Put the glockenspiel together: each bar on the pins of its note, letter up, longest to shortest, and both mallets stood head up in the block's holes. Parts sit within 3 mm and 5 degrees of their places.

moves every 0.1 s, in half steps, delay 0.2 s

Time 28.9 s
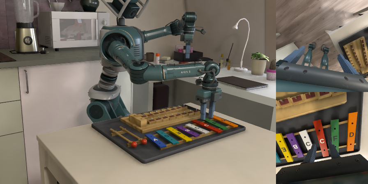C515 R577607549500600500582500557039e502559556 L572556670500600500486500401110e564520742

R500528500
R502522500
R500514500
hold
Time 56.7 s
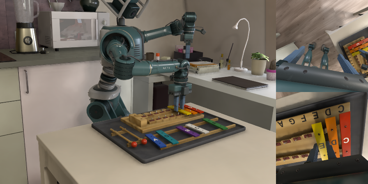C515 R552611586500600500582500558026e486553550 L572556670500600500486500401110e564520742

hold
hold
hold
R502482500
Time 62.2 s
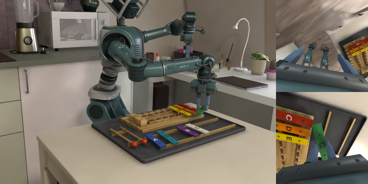C515 R574602564500600499585500448026e500556554 L572556670500600500486500401110e564520742

R466500520500572500500e470488488
R464500520500572500500
R466498520502572500500
R466500520502572500500
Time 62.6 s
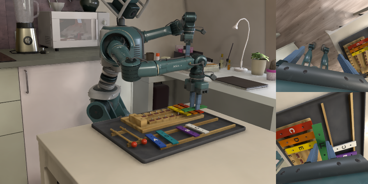C515 R566602568500600500547500411026e493555552 L572556670500600500486500401110e564520742

R466500520500572500500
R464500520500572500500
R464500520500572500500
R464500520500574500500
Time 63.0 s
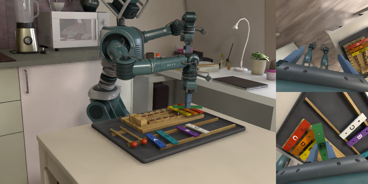C515 R559602572501600500495500400026e487553550 L572556670500600500486500401110e564520742

R466502520500572500500
R464504520502570500500
R464508520502562500500
R466514518500550500500
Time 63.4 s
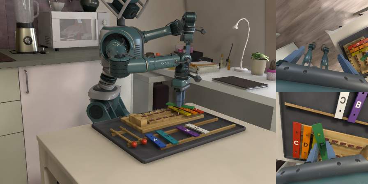C515 R551602577501600500445500416026e481551549 L572556670500600500486500401110e564520742

R479522511500530500500
R491524504500512500500
R498516501
hold
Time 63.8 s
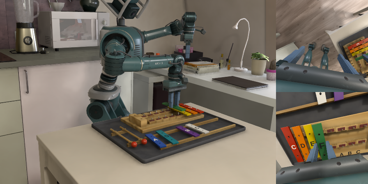C515 R545605580501600500419501441026e476549548 L572556670500600500486500401110e564520742

R500500500500500500500
hold
hold
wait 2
R502504500500502502500
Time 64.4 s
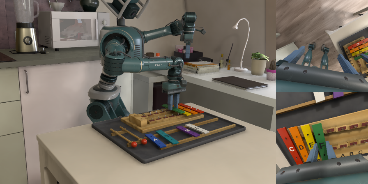C515 R544607580501600500418501443026e476549548 L572556670500600500486500401110e564520742

R504508499501502502500
R502508499
R500508500
R500510500
R500510500
